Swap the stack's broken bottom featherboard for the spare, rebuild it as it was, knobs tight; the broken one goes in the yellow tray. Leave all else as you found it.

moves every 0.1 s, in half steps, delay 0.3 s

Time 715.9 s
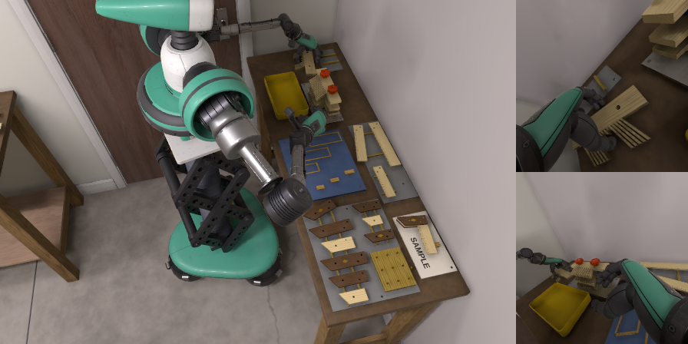C554 R532765504479554581591480537032t515523624i524570626m506570625r490541566l479539559e509712378 L541793615499600508400500495064t515493624i524414625m506414625r490460566l479461559e438734586

Lt500496500i500505500m500505500
Lt499496500i500505500m500505500
Lt499496500i500505500m500502500
Lt500501500i500505500m500499500
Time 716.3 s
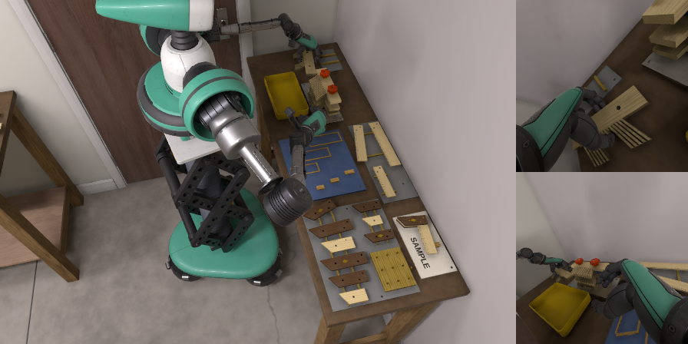C554 R532765504479554581591480537032t515523624i524570626m506570625r490541566l479539559e509712378 L541792615500600508400500495053t516487624i524419626m506420625r490460566l479461559e438734586

Li500506500m500499500
Lt500490499i499505499m500506499r500500499l500500499
Lt501477496i499509498m500511497r500500497l500500497
Lt502468493i498513497m500515496
Lt502471493i499514497r500500497
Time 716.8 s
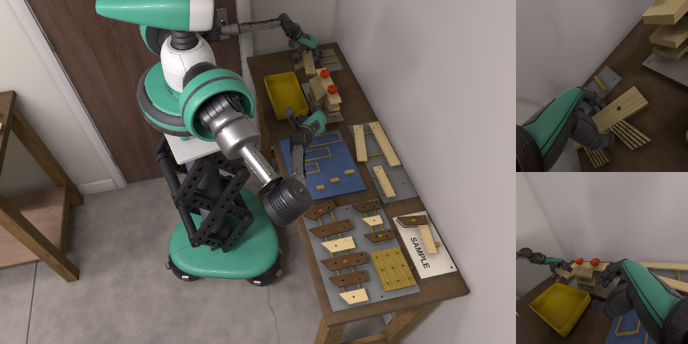C554 R532765504479554581591480537032t515523624i524570626m506570625r490541566l479539559e509712378 L541792615500600508400500495050t515487624i524423626m506421626r490460566l479461559e438734586

Lt502470493i499515497m499515496r500500497l501499498
Lt502471493l501499498
Lr500500497l501499498
Lr500500497l500500498
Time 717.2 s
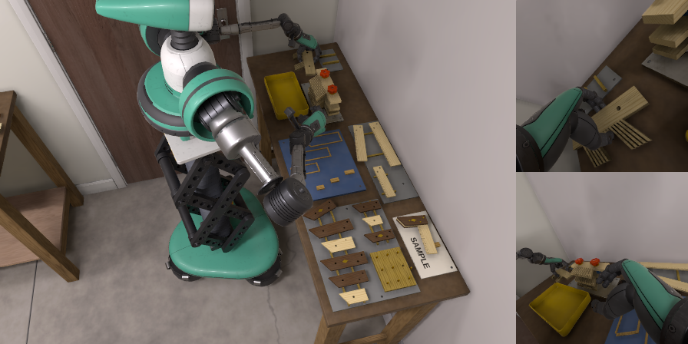C554 R532765504479554581591480537032t515523624i524570626m506570625r490541566l479539559e509712378 L541793615499600508400500495046t515484624i524423625m507423625r490460562l479460556e438734586

L500498500
L500486500r500499497l500500498
L500466500
L499444502
L499430497r499499499l500499499
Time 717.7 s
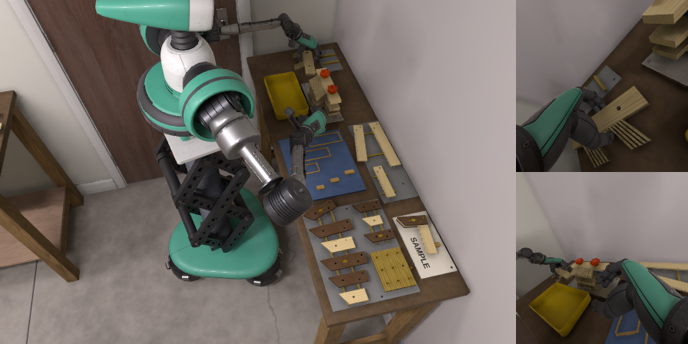C554 R532765504479554581591480537032t515523624i524570626m506570625r490541566l479539559e509712378 L541792615499600508400499495046t515484624i524424625m506423625r490460559l479460553e438734586

L495426484500498500500
L487428469
L475436444500496500500r500499499
L467444425498494499500e455492516
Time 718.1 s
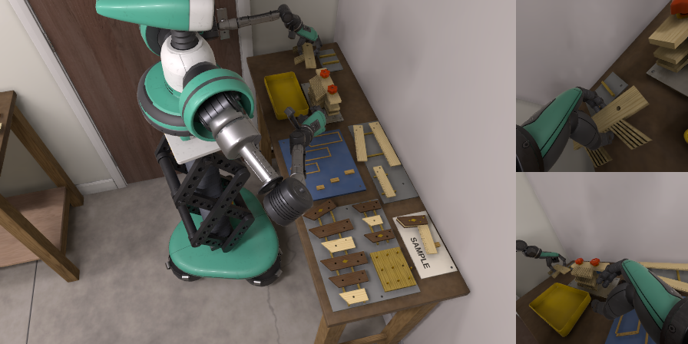C554 R532765504479554581591480537032t515523624i524570626m506570625r490541566l479539559e509712378 L541781615499600508400500495046t515484624i524424625m506423625r490459557l479459552e437731588

L462456413498494499500
L459466408498494499500
L461482404500492500500
L459494404499492502500
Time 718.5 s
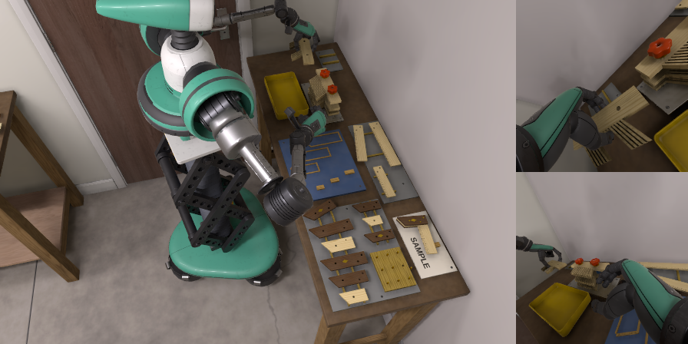C554 R532765504479554581591480537032t515523624i524570626m506570625r490541566l479539559e509712378 L536768602500600508400501491046t515484624i524424625m506423625r490458556l478459551e429729592

L459508404497494501500
L460516406498494499500
L463532411498494499500
L465544418499494502500
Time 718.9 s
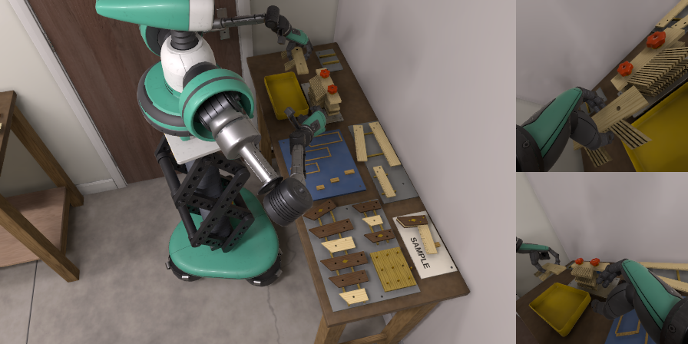C554 R532765504479554581591480537032t515523624i524570626m506570625r490541566l479539559e509712378 L527765582500600508401501486046t515484624i524424625m506423625r490458556l478459551e422731592

L471550432499496502500
L478548449500496500500
L489540469
L495532484
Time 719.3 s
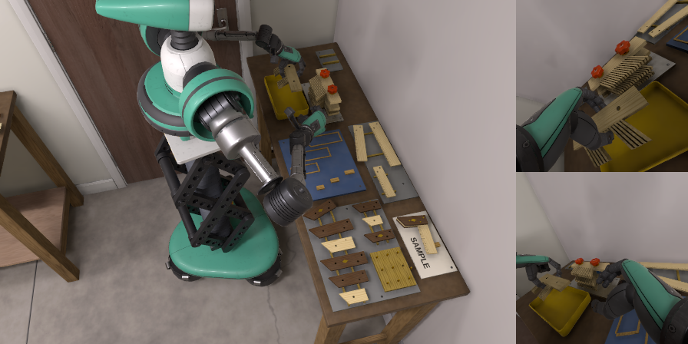C554 R532765504479554581591480537032t515523624i524570626m506570625r490541566l479539559e509712378 L519772564499600508402501481046t515484624i524424625m506423625r490458556l478459551e417736587

L497520495
L498510499
hold
L500500500
